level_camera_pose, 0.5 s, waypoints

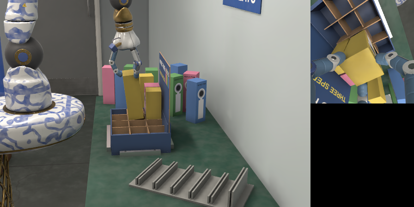R -89 322 1357, 9 99 12, -59 -5 80, 58, tips 0 -39 146, 29 16 146, -34 20 146. Base. Camera 569, 0 31 95, 100 0 0
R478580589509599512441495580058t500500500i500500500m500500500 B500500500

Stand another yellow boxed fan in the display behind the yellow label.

R482591594501600502441499581043t500509498i496497498m510490497
